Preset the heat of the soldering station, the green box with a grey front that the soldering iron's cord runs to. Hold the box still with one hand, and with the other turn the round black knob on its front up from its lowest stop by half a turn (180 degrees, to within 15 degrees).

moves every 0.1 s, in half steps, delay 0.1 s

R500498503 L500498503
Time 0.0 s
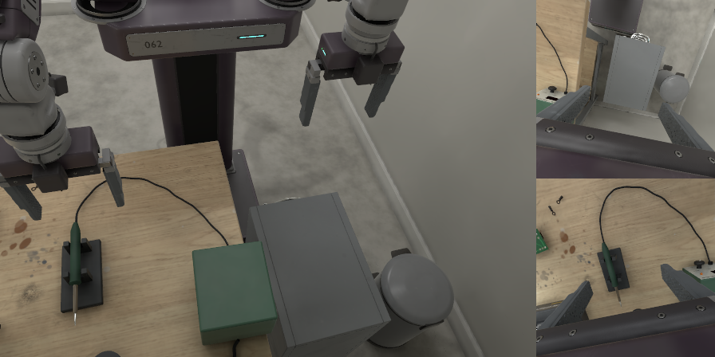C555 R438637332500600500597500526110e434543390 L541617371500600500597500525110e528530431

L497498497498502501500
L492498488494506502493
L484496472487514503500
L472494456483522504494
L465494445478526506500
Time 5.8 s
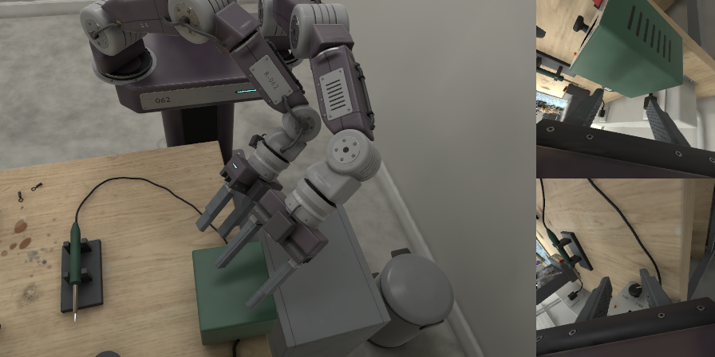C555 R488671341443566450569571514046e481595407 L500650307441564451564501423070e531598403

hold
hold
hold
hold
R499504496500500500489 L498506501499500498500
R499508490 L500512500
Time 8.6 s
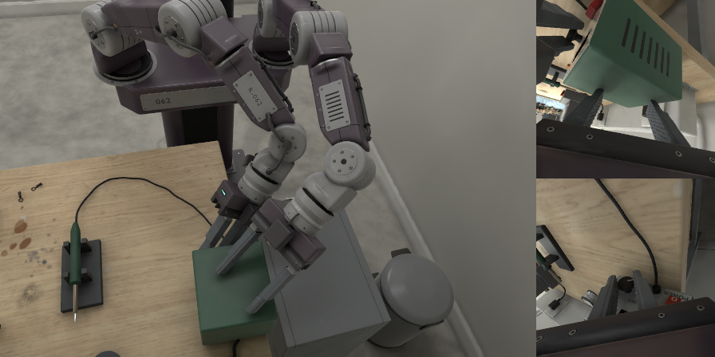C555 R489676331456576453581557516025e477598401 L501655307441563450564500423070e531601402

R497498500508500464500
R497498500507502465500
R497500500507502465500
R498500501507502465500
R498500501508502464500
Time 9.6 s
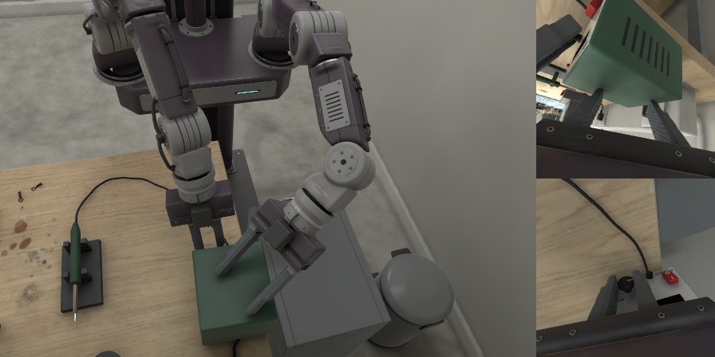C555 R490677331520592466597486521025e453578401 L501655307441563450564500423070e531601402

R496502501508504467500
R494502502508504467500
R494502502508502467500
R494502502508502467500
R494502502511502467500
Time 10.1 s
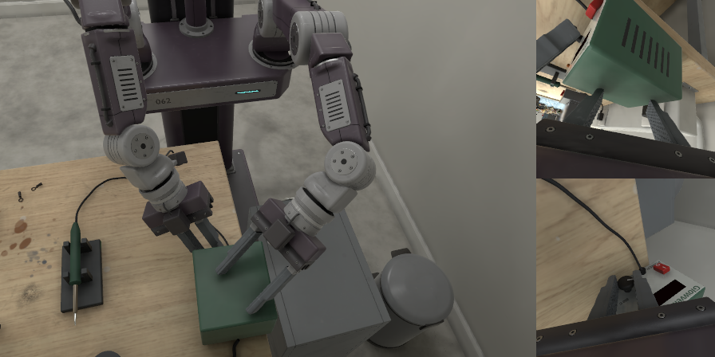C555 R491676331551581471586453518025e444578397 L501655307440563450564500423070e531601402

R494502502509502468500
R496502501508502472500
R496500501507502481500
R496500501504500489510
hold
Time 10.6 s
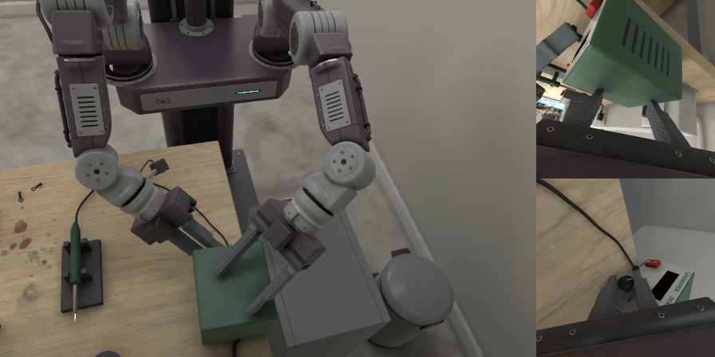C555 R491676331570567476571431515025e437583390 L501655307441563450564500423070e531601402

R496500501502500499500
R501498502
R504498502501500502500
R504500502499500511500
R504500502496500520500
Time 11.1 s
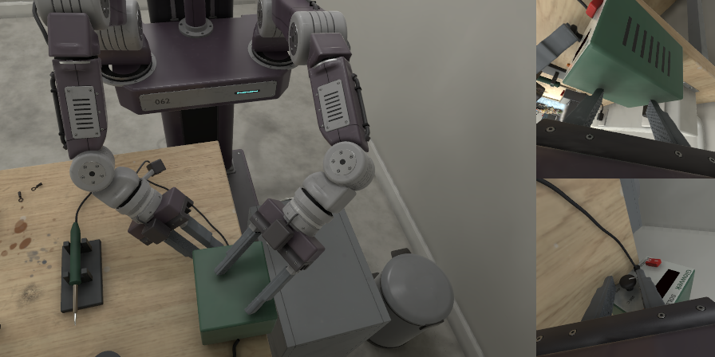C555 R490676331570567476571431514035e436584390 L500655307441563450564500423070e531601402

R501500502494500529500
R500500503493500535500
R498500501493500538500
R500500500492500539500
R500500500492500539500
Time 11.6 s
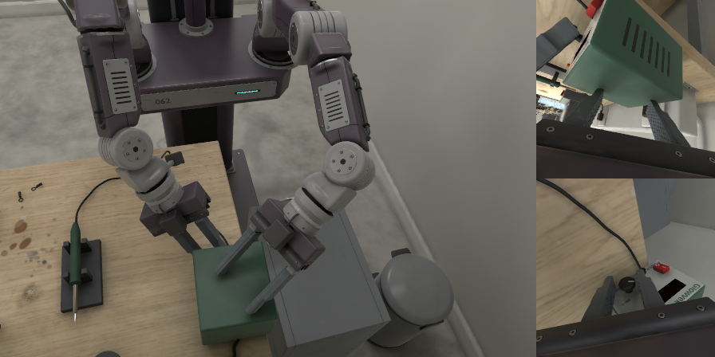C555 R490677331548583472588456518035e443579396 L500655307441563450564500423070e531601402

R498502501493500538500
R497500500493500538500
R496500498493500538500
R494502500493502541500
R494502500493502541500
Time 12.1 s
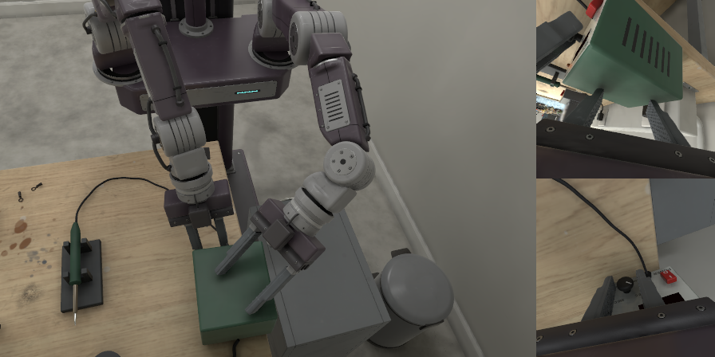C555 R490677331517592466597490520035e452578401 L500655307441563450564500423070e531601402

R496500498492500539500
R494500500492500539500
R494498500492500539500
R496498498490500538500
R497500500490500538500
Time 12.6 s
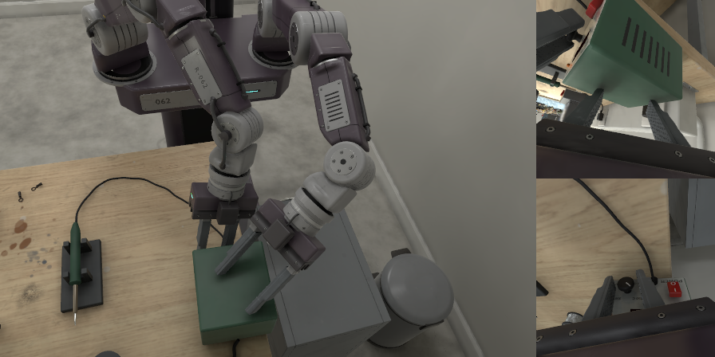C555 R489677331483590459594527519035e464584402 L501655307441563450564500423070e531601402

R497500500493500538500
R497500500493500538500
R496500501493500538500
R496498501492500536500
R497498500494500532500
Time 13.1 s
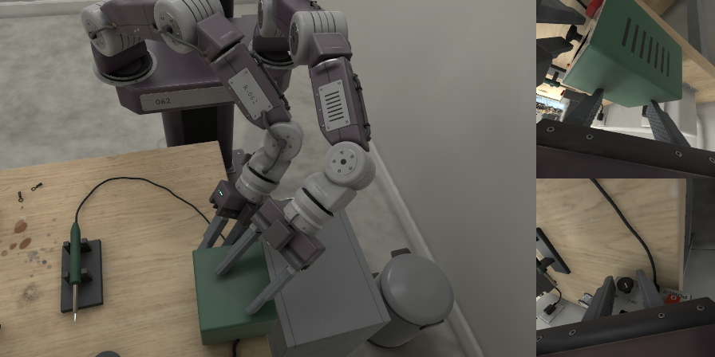C555 R489677331454575453579559516035e476596401 L501655307441563450564500423070e531601402

R497498500496500522500
R496498498496500514500
hold
hold
hold
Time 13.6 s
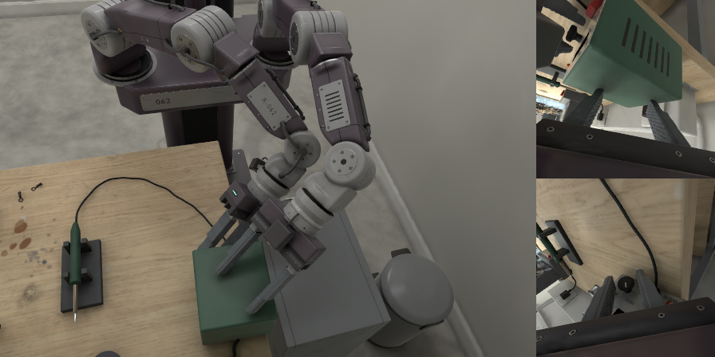C555 R489676331443566450570571514035e482605401 L501655307441563450564500423070e531601402

hold
hold
hold
R499500498
hold
hold
hold
R498500501500500500465
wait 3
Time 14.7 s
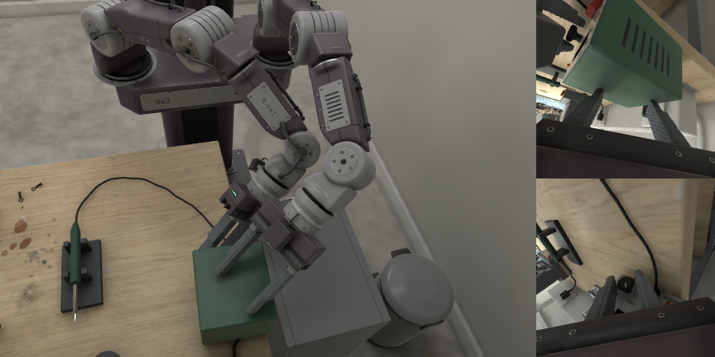C555 R488676331443566450570571514025e482605401 L501655307441563450564500423070e531601402

R500500500502500496500
R500498500502502487500
R498498501505502475500
R498498501505502466500
R497498500505502464500
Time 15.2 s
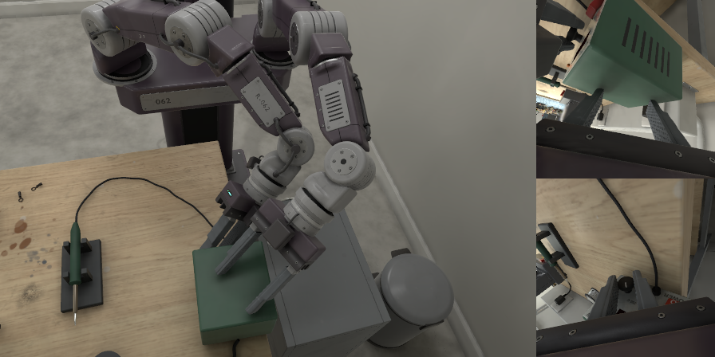C555 R489676331450572452576563515025e479600401 L501655307441563450564500423070e531601402

R497498500507502465500
R497498500507502465500
R497498500507502465500
R497498500505502464500
R498498501507502465500
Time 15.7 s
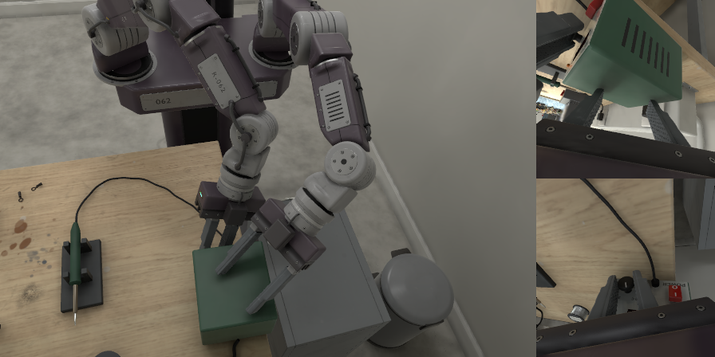C555 R489677331479588458593531519025e466586401 L501655307440563450564500423070e531601402

R498498501507502465500
R497498503507502465500
R497498503507502465500
R497498503507504465500
R497500503507504465500
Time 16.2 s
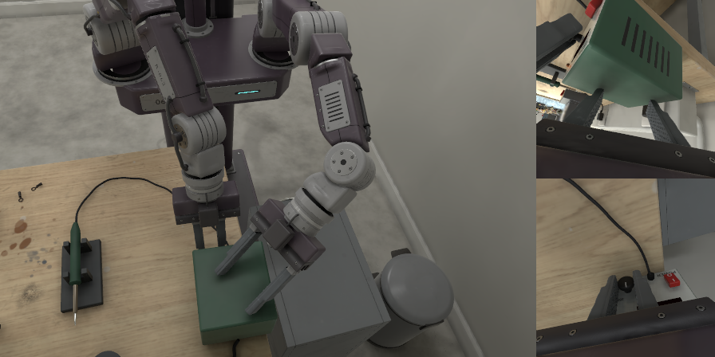C555 R490677331513593464598494520025e454579401 L501655307441563450564500423070e531601402

R496500501508504467500
R494500502508502467500
R494500502508502467500
R494500502508502467500
R494500502509502465500
